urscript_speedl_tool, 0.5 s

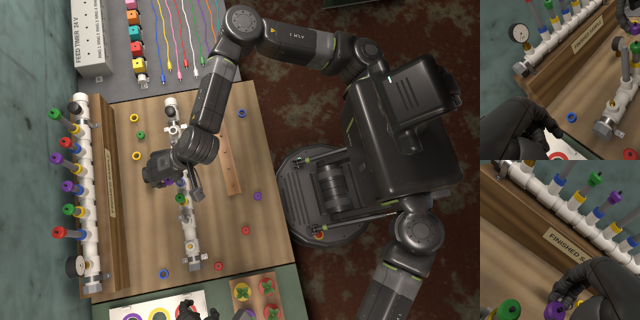R -188 844 186, -1 100 0, -99 -1 -16, 16, tips 15 32 124, 25 62 125, 5 63 125, -9 41 57, -21 41 52. L -88 828 -129, 8 97 23, 95 0 -33, 26, tips 15 -19 124, 15 -76 125, 6 -44 74, -10 -41 66, -21 -40 59. Base. Camera 991, 0 96 28, 100 0 0

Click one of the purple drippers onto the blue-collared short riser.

speedl(in_tool([-0.009, -0.025, 0.004, 0.00, 0.00, -0.03]), a=5) # right
rq_move(253) # right
set_thumb([0.000, 0.000, 0.000]) # right
set_index([0.000, 0.000, 0.000]) # right
set_middle([0.000, 0.000, 0.000]) # right
set_ring([-0.001, 0.004, -0.003]) # right
set_little([-0.001, 0.002, -0.004]) # right
speedl(in_tool([0.000, 0.000, 0.000, 0.00, 0.00, 0.00]), a=5) # left
rq_move(186) # left
set_thumb([0.000, 0.000, 0.000]) # left
set_index([0.000, 0.000, 0.000]) # left
set_middle([0.000, 0.000, 0.000]) # left
set_ring([0.000, 0.000, 0.000]) # left
set_little([0.000, 0.000, 0.000]) # left
set_base([0.000, 0.000, 0.000])
